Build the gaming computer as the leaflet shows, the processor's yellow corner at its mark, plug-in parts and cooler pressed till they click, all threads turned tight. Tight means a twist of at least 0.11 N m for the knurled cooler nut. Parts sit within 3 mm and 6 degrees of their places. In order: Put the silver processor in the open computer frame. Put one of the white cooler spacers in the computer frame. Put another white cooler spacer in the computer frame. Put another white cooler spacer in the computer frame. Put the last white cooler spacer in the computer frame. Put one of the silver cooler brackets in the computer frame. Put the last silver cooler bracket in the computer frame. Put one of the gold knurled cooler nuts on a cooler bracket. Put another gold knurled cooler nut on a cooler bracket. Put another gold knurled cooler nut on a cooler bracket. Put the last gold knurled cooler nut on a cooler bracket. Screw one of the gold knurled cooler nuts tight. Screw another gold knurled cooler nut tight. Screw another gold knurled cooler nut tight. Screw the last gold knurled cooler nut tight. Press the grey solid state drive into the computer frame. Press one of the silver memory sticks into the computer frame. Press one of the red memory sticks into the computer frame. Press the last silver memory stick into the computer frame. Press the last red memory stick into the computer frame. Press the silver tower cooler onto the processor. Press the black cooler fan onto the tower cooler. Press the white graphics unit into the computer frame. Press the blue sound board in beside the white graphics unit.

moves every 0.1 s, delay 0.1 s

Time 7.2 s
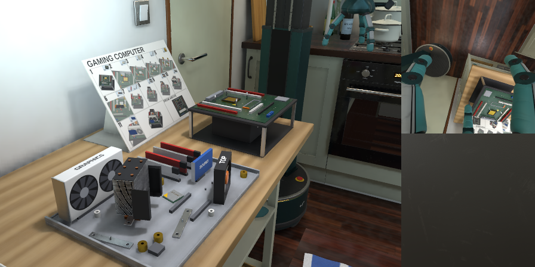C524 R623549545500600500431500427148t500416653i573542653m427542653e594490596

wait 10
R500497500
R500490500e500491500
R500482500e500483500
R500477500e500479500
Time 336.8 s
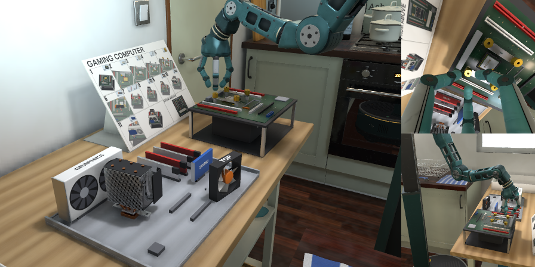C524 R510579526500600500585500447031t500476652i521512652m480512652e570531469

hold
B495500500
B483500500
B467500501
B456500501
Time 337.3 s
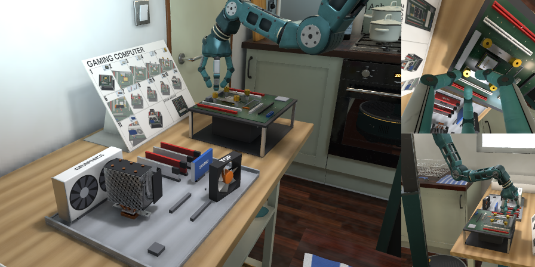C524 R511579526500600500585499447031t500476652i521512652m480512652e572531469

B452500501
B458500500
B472500500
hold
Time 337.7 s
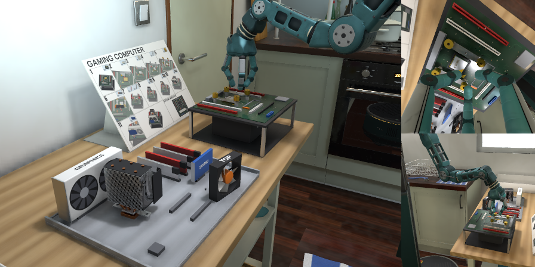C524 R532578526499600500585500447031t500476652i521512652m480512652e591531469

hold
hold
R498501500
hold
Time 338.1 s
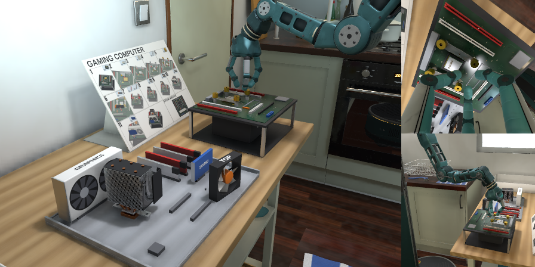C524 R532579526500600500585500447031t500476652i521512652m480512652e593531469

hold
hold
hold
hold
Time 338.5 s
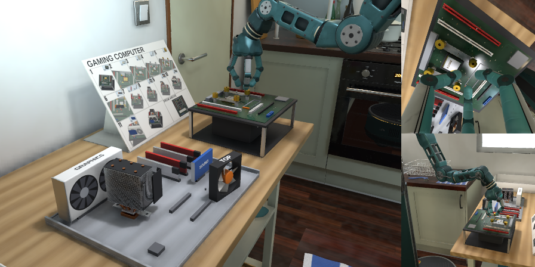C524 R534578526500600500585500447031t500476652i521512652m480512652e593531469

hold
R501498499503491503500
R502496499507481507500
R501496498510472508500
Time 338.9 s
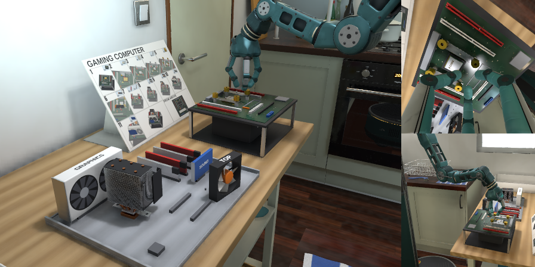C524 R533579526499600501587502451031t500476652i521512652m480512652e594532469

R499497498511466507500
R498497500512463505500
R499497501513462504500
R499496501515462502500
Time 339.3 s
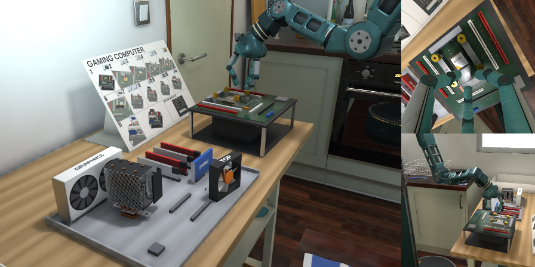C524 R533577525486598513599515496031t500476652i521512652m480512652e599534467

R500497502516462501500
R499497502516462499500
R498498502516462497500
R498499502517463496500
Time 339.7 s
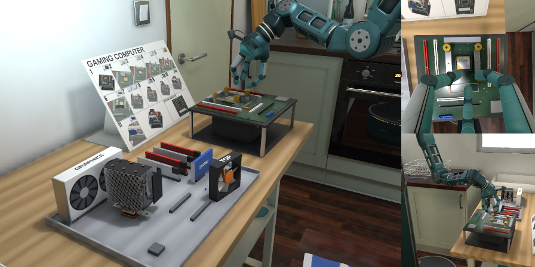C524 R532576526474594524585511551031t500476652i521512652m480512652e600534469

R498500502518464495500
R497501502519464494500
R497501501519464493500
R497501501519465492500
